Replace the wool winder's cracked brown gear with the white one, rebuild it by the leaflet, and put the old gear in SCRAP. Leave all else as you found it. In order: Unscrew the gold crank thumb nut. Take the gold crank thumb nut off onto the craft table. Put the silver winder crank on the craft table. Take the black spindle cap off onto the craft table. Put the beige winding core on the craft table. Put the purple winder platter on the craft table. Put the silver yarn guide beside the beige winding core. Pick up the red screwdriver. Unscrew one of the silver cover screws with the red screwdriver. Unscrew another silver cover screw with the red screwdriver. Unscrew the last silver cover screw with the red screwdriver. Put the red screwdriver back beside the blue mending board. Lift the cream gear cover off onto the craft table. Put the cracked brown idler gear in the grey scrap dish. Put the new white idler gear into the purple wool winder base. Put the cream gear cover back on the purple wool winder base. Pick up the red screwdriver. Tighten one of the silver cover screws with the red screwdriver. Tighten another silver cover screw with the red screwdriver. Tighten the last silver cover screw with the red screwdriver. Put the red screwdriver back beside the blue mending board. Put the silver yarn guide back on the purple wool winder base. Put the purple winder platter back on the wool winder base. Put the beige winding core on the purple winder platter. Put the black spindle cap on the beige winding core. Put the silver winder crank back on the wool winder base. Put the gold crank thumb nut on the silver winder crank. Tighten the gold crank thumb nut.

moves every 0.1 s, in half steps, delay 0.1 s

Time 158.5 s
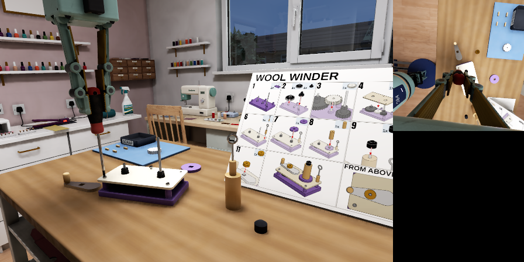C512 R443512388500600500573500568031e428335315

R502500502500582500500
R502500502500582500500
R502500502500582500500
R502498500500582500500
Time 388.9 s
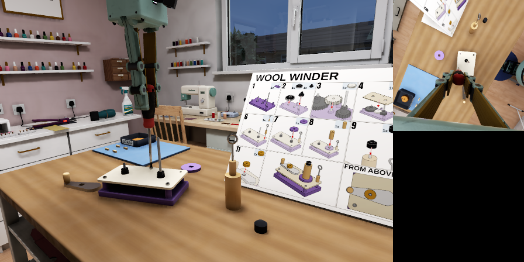C512 R470512399500600500457500410031e442341323

R498504498498586500500
R498504498500584500500
R498504498500584502500
R498504498500584502500
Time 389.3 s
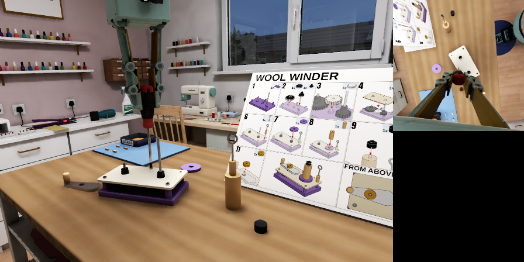C512 R469512398500600500413500451031e441341323

R498504500500584502500
R498504500500584502500
R498504500500568500500
R498504500500536500500
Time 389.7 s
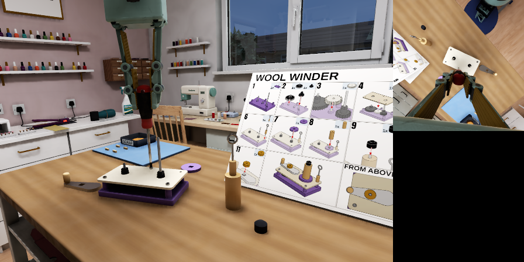C512 R469512398500600500400500509031e441341323

hold
hold
R500500500
R500496500500496502500
R502496500500468502500
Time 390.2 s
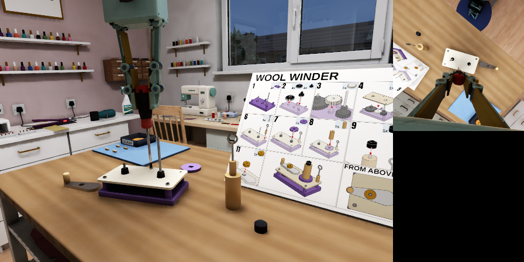C512 R469512398500600500402500518031e441341323

R502498500500436500500
R502500500500420500500
R502498500500418500500
R502498502500418500500
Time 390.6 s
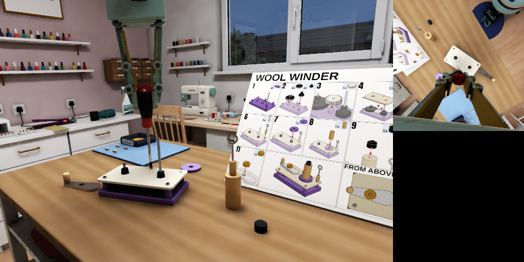C512 R469512398500600500402500479031e441341323

R500500502500418500500
R500500502500418500500
R502500502500418500500
R502500502500418500500
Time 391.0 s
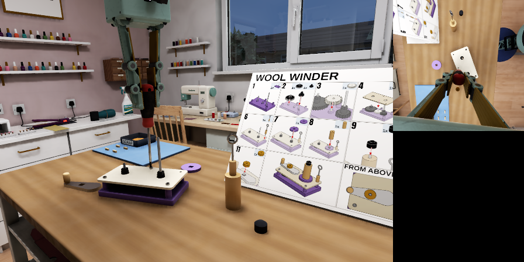C512 R469512399500600500432500427031e442341323

R500500502500418500500
R500500502500418500500
R500500502500418500500
R498500502500418500500
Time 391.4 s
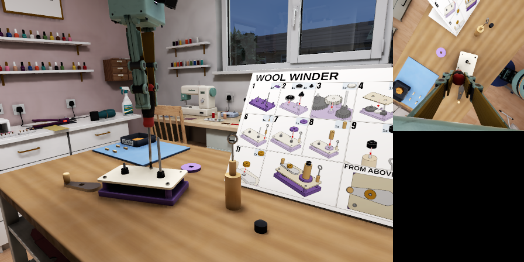C512 R470512399500600500486500401031e442341323

R498498502500418500500
R498500502500418500500
R500500502500418500500
R498500502500418500500
